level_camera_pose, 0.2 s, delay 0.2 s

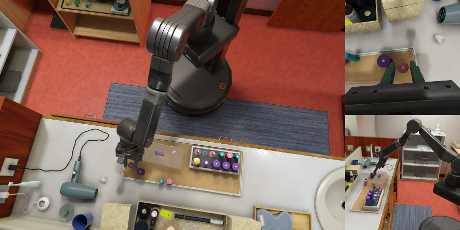R -190 1010 55, -10 84 -54, -98 0 19, 34. Camera 1073, 0 96 27, 100 0 0
R453753264490584446402500519034

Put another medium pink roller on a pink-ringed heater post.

R452755264489584446402500519022
